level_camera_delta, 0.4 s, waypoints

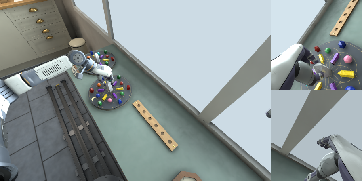R 338 237 155, 0 100 0, 81 0 59, 96, tips 15 -12 123, 21 106 124, 4 106 125, -13 107 122, -28 104 102. L -165 549 473, 7 100 1, -99 7 -10, 13, tips 15 -26 125, 15 -64 125, 6 -45 63, -10 -43 56, -22 -42 51. Camera 632, 0 79 61, 100 1 0

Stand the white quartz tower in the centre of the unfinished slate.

R500500500 L501503501500498503487t501484496i502514496m500500500r500501500l501501500
